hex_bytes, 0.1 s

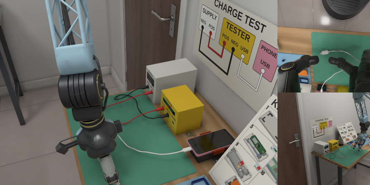R -84 627 474, 14 99 -2, -36 7 93, 26, tips 0 -26 158, 30 122 159, 0 23 160, -30 124 157. Camera 692, 0 60 80, 100 0 0

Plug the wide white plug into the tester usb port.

7FE7697DC8DD80C7E2D3C800800800800800800800800800800800800
